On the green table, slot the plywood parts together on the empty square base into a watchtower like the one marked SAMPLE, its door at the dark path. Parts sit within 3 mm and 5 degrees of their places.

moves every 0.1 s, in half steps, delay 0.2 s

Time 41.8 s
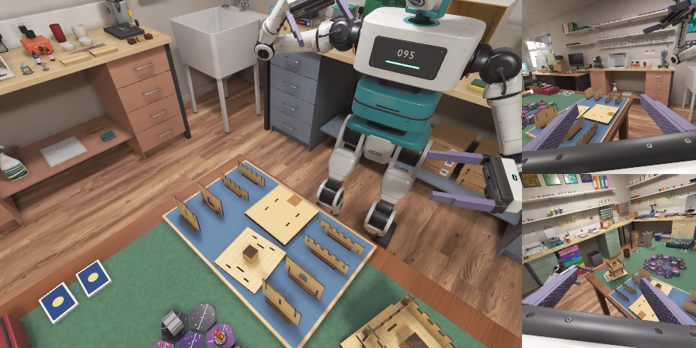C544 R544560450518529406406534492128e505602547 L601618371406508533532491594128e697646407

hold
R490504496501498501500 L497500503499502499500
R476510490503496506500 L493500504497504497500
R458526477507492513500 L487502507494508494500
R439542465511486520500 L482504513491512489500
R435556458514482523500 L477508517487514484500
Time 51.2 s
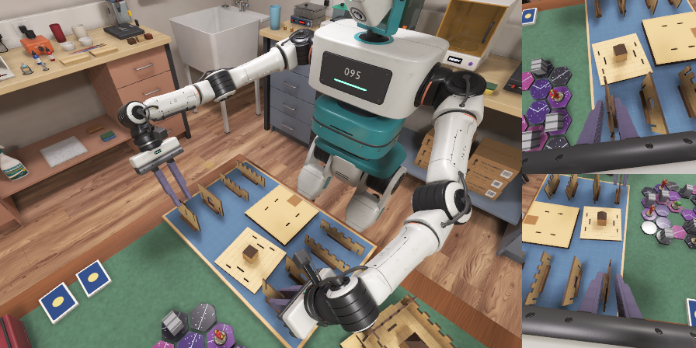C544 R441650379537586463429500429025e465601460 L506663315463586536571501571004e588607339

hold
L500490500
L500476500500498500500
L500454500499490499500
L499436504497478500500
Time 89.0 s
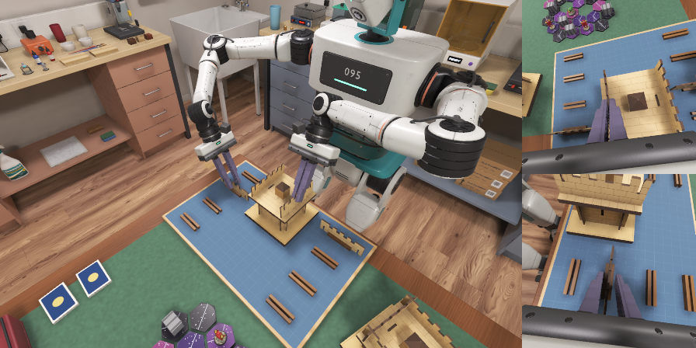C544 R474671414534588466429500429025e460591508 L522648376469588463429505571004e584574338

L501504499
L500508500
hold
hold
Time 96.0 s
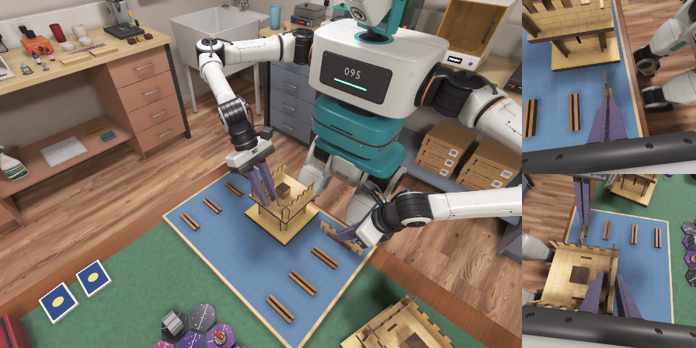C544 R504647376534588466429500429025e460581471 L554670362467589533570500571004e647588333

R497466503 L497428503
R484460518500502500500 L496412507
R469460534499506499500 L492406511
R456468547497508497500 L483408520
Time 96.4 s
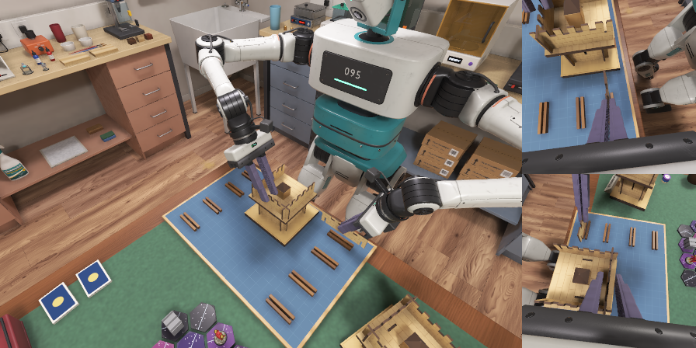C544 R501640379533588465428500430025e459578473 L553654363467589533570500571004e650584333

R452480554497508497500 L475412528e475464492
R451490555499506499500 L463420540e456460487
R449494557499506499500 L456432552
R449494557497508497500 L446450562
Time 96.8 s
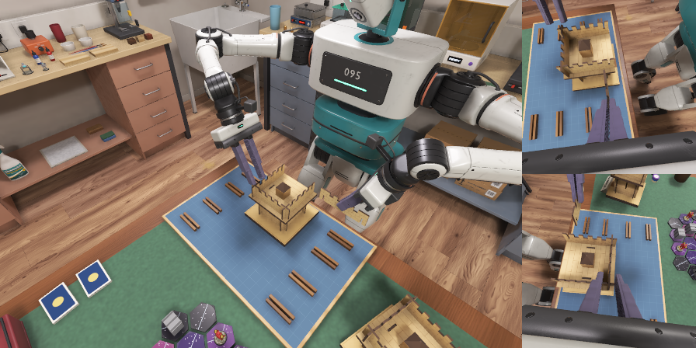C544 R491635391532586461424499435025e457578489 L547635370467589533570500571004e644577332

R449498557499508496500e506506571 L441466568
R448502558500506497500e510502569 L437482572
R449504557499506499500 L434498572500500503500
R453504550499506499500 L438512571
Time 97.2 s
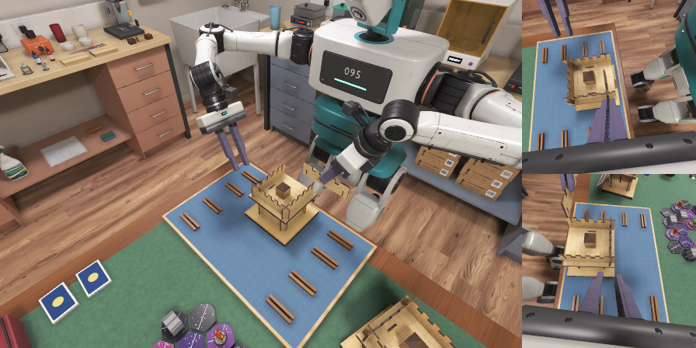C544 R480635402532585458421500439025e459579505 L535629383468589533571499571004e625570329

R459504544499506499500 L444520565
R472508531499504499500 L462528544
R484508518500502500500 L480528520
R493504507500502500500 L493518504
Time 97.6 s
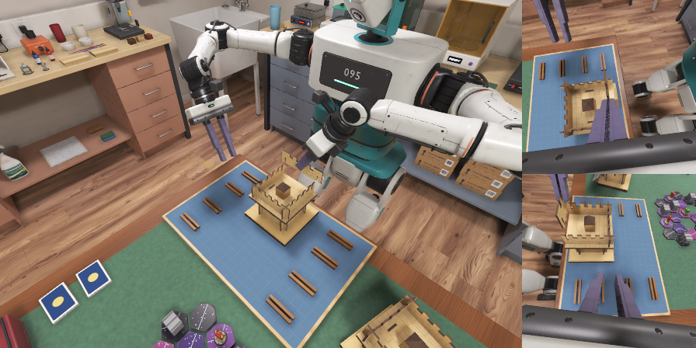C544 R471636412531584455418500442025e462581516 L523633398468589532571500571004e606569331

R499502501 L499506501
hold
hold
L501508499
L501516499
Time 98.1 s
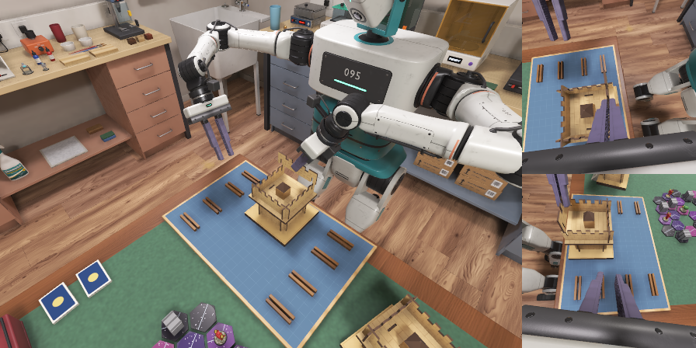C544 R471637412531584455418500443025e462582517 L523635398467589533571500571004e605570331

L500522500
L500522500e497502500
L500522500
L500522500
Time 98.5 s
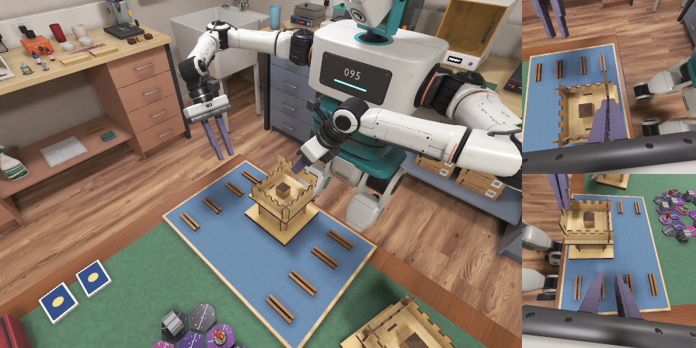C544 R471637412531584455418500443025e462581517 L523639398467589533571500571004e605571330

L500522500
L500518500
L500518500
L500518500
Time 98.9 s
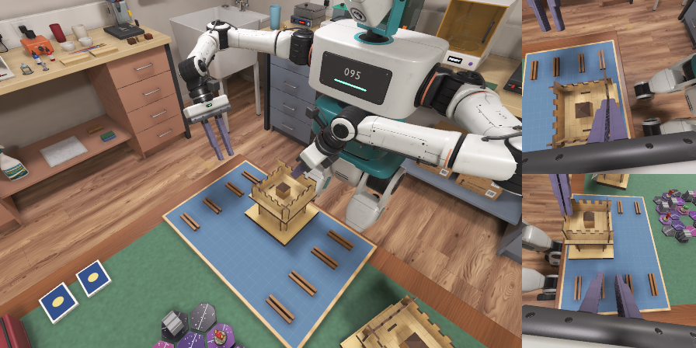C544 R471637412531584455418500443025e462581517 L523643398467589533571500571004e604573330

L500518500
L500514500
L500506500
L501504499
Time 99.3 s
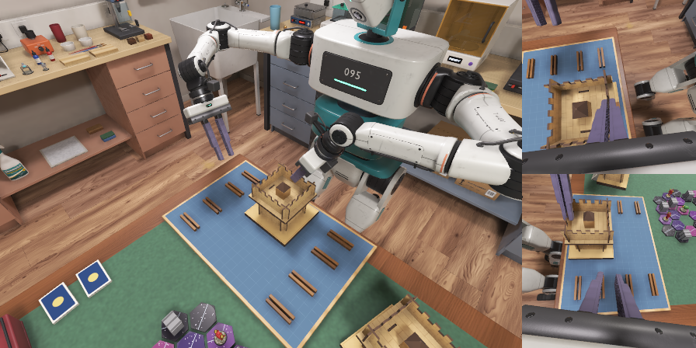C544 R471637412531584455418500443025e462581517 L523647398467589533571500571004e603575330

hold
hold
L501504499500500500521
hold
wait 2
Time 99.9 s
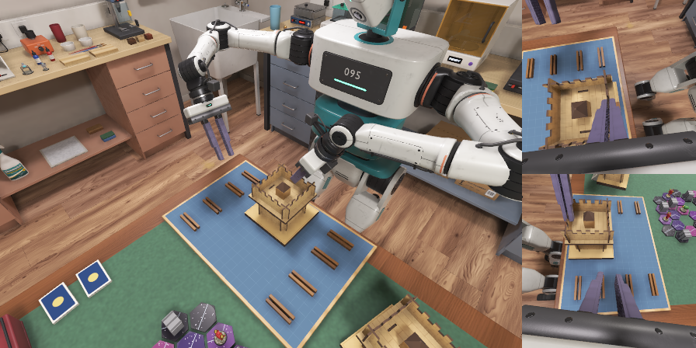C544 R471637412531584455418500443025e462581517 L523647398467589533571500571008e604575330

hold
hold
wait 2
L500490500
L500476497
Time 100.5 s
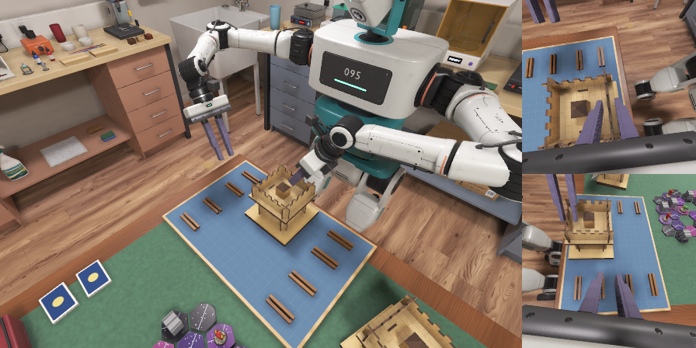C544 R471637412531584455418500443025e462581517 L523648398467589533571500571025e604575330

L503452486500498500500
L508438469501496501500
L517448441503494503500
L527466414503492503500
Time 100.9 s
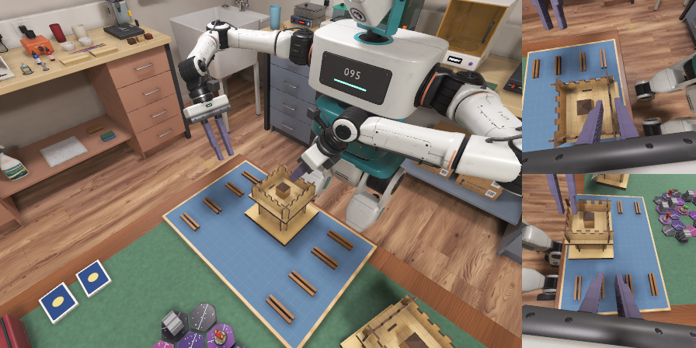C544 R471637412531584455418500443025e462581517 L524638394466588532569500572025e608572330

L529484400503490503500e592510496
L531494398503490503500e586512501
L529500397503492503500e578520504
L529504397503492503500e569522507
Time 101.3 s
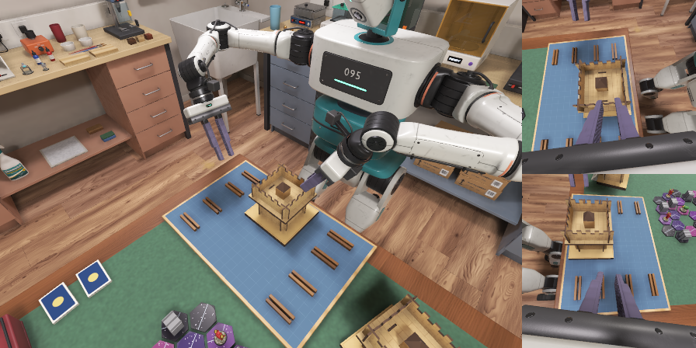C544 R471637412531584455418500443025e462581517 L530633373461586532564500577025e628574329

L531508398503490503500e559514511
L528512404503490503500
L520512426501494501500
L514512452500496500500
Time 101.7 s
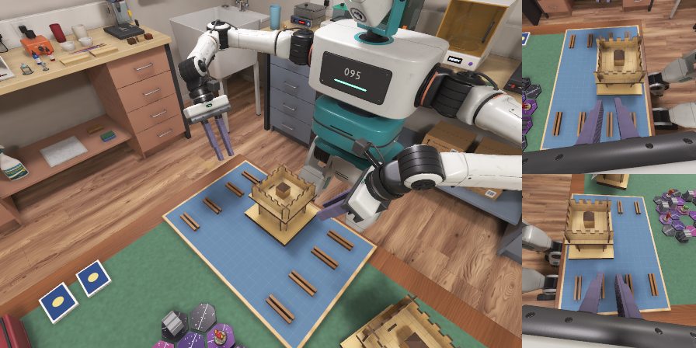C544 R471637412531584455418500443025e462582517 L537635349456584532558500581025e641578331

L507510479
hold
L500500500
hold
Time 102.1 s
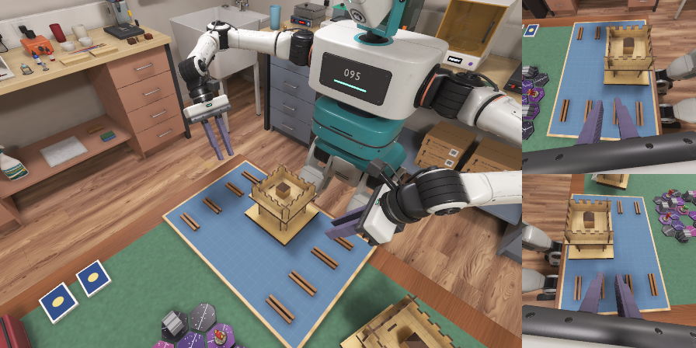C544 R471637412531584455418500443025e462582517 L539637345456584531557500582025e643579331

hold
hold
hold
hold
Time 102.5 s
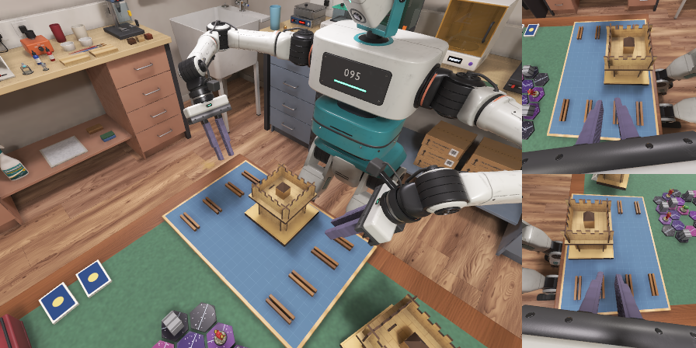C544 R471637412531584455418500443025e462582517 L539637345456584531557500582025e643579331

hold
hold
hold
hold
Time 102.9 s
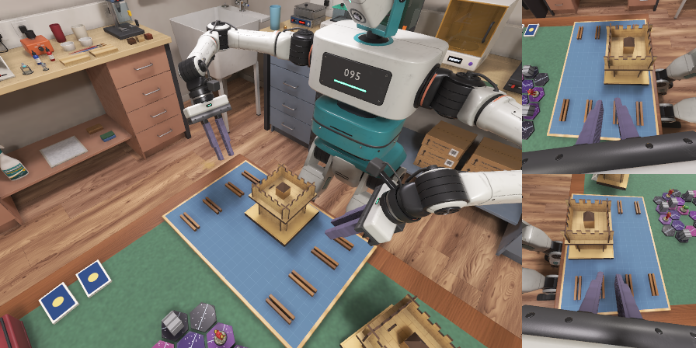C544 R471637412531584455418500443025e462582517 L539637345456584531557500582025e643579331

done
